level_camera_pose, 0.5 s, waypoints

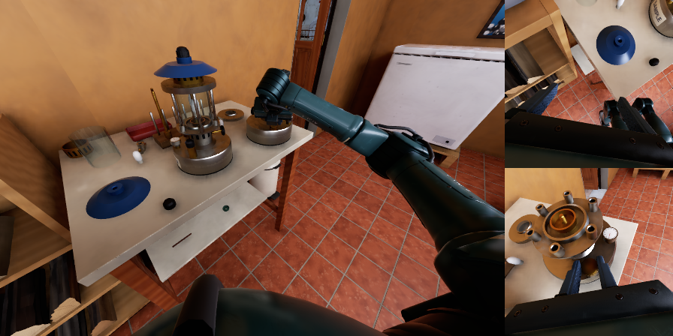R 76 252 559, 14 70 70, 98 0 -20, 29. L -436 200 110, 1 91 42, 100 0 -3, 110. Base. Camera 347, 0 64 77, 100 0 0
R519563390514570570598500480029 L391550278501591542600500497110 B500500500

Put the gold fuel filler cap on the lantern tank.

R518564390549571551573499432019
